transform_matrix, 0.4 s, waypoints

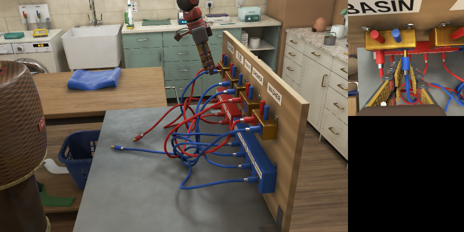R 820 224 269, 31 -1 -95, -2 -100 1, 16. Base. Camera 593 -995 664, 5 90 -44, 100 -8 -4
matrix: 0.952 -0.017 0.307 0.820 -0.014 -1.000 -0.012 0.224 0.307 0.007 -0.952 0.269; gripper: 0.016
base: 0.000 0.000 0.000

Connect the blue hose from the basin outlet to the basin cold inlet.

matrix: 0.951 -0.017 0.307 0.824 -0.014 -1.000 -0.011 0.225 0.307 0.006 -0.952 0.269; gripper: 0.000
